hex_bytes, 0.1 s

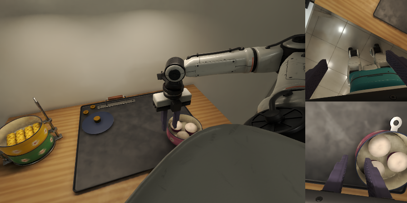R 69 465 408, 0 100 0, 95 0 30, 36. L -250 82 20, 0 100 0, 61 0 79, 128. Base. Head -53 39. Camera 551, 0 63 77, 100 0 0

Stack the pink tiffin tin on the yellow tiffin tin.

801800812800800800BE3800800800800800800000800800800800800
